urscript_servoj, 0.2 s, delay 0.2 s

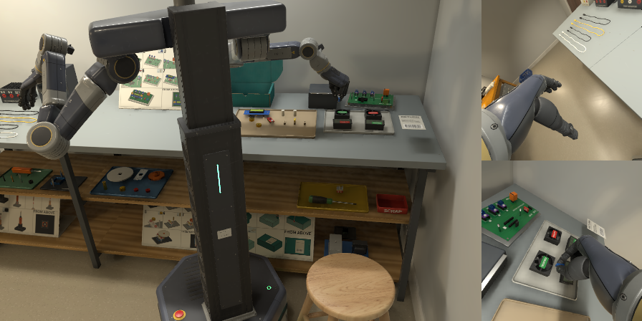R joints 7 68 95 114 -64 -57 7, 160 -588 901, 11 -8 -99, -59 -81 0, 0, tips 12 42 124, 16 55 126, 7 45 62, -10 42 56, -22 42 51. L joints -73 -59 125 131 47 -113 44, 273 470 1027, 0 0 -100, -58 -82 0, 96, tips 15 12 123, 21 -106 124, 4 -106 125, -13 -107 122, -28 -104 102. Torso joints 564. Base. Camera -1222 243 1545, 83 -25 -50, -32 -95 -6
servoj([0.1222, 1.1832, 1.6555, 1.9845, -1.1195, -0.9984, 0.1286]) # right
rq_move(255) # right
set_thumb([0.012, 0.042, 0.124]) # right
set_index([0.016, 0.055, 0.126]) # right
set_middle([0.007, 0.045, 0.062]) # right
set_ring([-0.010, 0.042, 0.056]) # right
set_little([-0.022, 0.042, 0.051]) # right
servoj([-1.2719, -1.0292, 2.1833, 2.2804, 0.8273, -1.9708, 0.7762]) # left
rq_move(0) # left
set_thumb([0.015, 0.012, 0.123]) # left
set_index([0.021, -0.106, 0.124]) # left
set_middle([0.004, -0.106, 0.125]) # left
set_ring([-0.013, -0.107, 0.122]) # left
set_little([-0.028, -0.104, 0.102]) # left
set_torso([0.564])
set_base([0.000, 0.000, 0.0000])

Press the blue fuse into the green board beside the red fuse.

servoj([0.4402, 1.2133, 1.5225, 1.5528, -1.2941, -0.9168, 0.3556]) # right
set_thumb([0.024, 0.069, 0.111]) # right
set_index([0.021, 0.029, 0.113]) # right
set_middle([0.007, 0.045, 0.063]) # right
set_ring([-0.010, 0.043, 0.056]) # right
servoj([-1.2695, -1.0243, 2.1760, 2.2825, 0.8200, -1.9675, 0.7752]) # left
set_torso([0.565])
set_base([0.000, 0.000, -0.0004])
